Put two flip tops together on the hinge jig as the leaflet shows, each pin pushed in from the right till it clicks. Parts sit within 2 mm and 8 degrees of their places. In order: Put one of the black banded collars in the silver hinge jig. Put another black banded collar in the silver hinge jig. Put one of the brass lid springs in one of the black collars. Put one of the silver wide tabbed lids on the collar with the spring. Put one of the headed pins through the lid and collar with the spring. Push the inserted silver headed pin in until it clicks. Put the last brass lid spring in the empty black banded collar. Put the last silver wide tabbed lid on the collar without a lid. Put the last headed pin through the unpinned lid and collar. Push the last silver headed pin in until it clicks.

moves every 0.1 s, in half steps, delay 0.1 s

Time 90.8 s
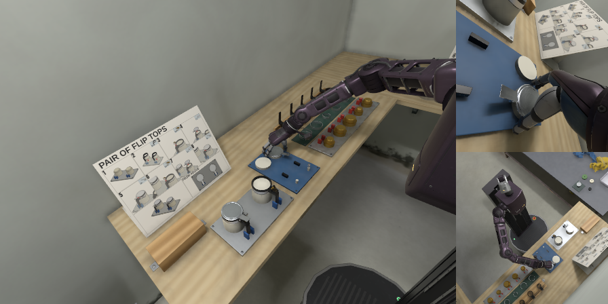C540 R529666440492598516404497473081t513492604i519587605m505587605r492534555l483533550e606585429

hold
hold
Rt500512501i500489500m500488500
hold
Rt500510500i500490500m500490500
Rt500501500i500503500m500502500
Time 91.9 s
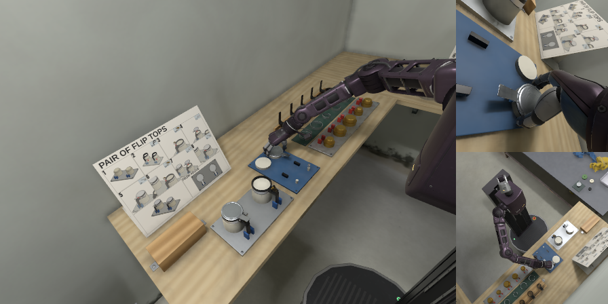C540 R528666440492598516404497473063t513502605i520578605m505577606r492534552l482533547e606585429

R500496498l500501499
R500486498r500501499
R500474496
R500464494
R498454490t500505500i500497500m500498499e500454512
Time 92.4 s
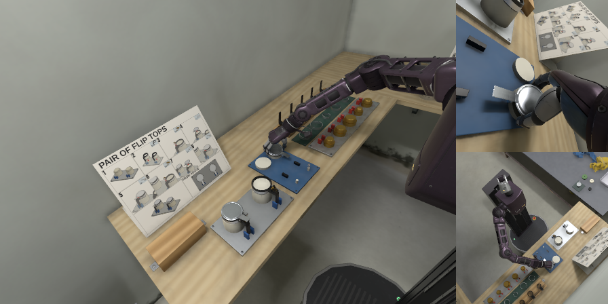C540 R528662440492598516404496473061t513503604i520578605m505575606r492535551l482534547e607581430

R496432486e502432514
R493412478i500496500m500498500
R489408460e508428510
R480416441498498500500e506446506
R472442419
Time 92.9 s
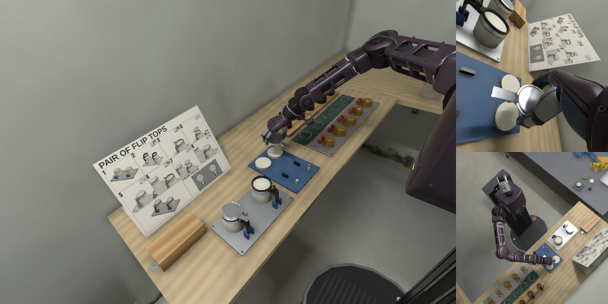C540 R526641433491598516404496473059t512504604i520577605m505573605r492535551l482534547e607563433

R465470403496498500500
R461486395496498502500
R463498391496496502500
R463500393496496502500
R463500395496498502500
